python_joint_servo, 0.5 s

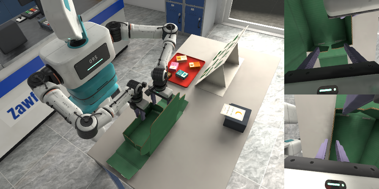R joints 77 5 -98 99 76 -84 6, 342 50 838, 0 0 -100, 100 0 0, 30. L joints 81 42 -94 110 79 -83 -20, 415 161 869, 1 0 -100, -100 0 -1, 96. Torso joints 383. Base. Camera 868 -392 1818, -48 45 -75, 77 63 -12
right.servo_j([1.343, 0.085, -1.704, 1.724, 1.321, -1.459, 0.097])
right.gripper.move(0.030)
left.servo_j([1.411, 0.728, -1.642, 1.927, 1.387, -1.445, -0.357])
left.gripper.move(0.096)
torso.move(0.383)
base.move(0.000, 0.000, 0.000)

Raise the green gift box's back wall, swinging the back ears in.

right.servo_j([1.408, 0.314, -1.592, 1.895, 1.405, -1.550, 0.311])
right.gripper.move(0.005)
left.servo_j([1.400, 0.727, -1.648, 1.915, 1.385, -1.435, -0.366])
left.gripper.move(0.097)
